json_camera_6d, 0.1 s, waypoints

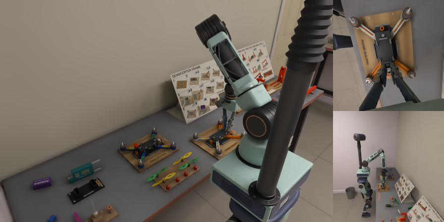R 321 84 1312, 1 85 53, -73 -36 59, 13. Base. Camera 833, -1 -85 -53
{"arm": {"position": [0.321, 0.084, 1.312], "rotation": [-0.688, 0.389, -0.613, -0.726, -0.358, 0.588], "gripper": 0.013}, "base": [0.000, 0.000, 0.000]}

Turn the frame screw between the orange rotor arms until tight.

{"arm": {"position": [0.321, 0.084, 1.312], "rotation": [-0.638, 0.412, -0.650, -0.770, -0.332, 0.546], "gripper": 0.007}, "base": [0.000, 0.000, 0.000]}
